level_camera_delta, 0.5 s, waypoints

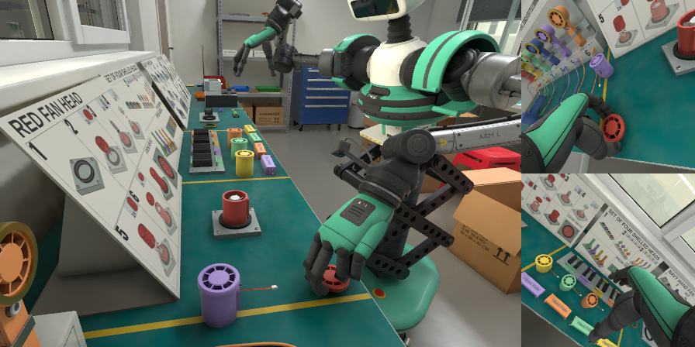R -12 83 982, 0 100 0, -95 0 -31, 96, tips 15 -12 123, 21 106 124, 4 106 125, -13 107 122, -28 104 102. L 121 325 352, -1 100 0, 81 1 59, 48, tips 15 -12 124, 24 -75 125, 6 -74 125, -10 -40 60, -21 -40 53. Camera 340, 1 40 92, 100 -3 0

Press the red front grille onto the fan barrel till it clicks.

R500500499 L495446504500496500485t501492499i500503500m500502500r500497497l500499498
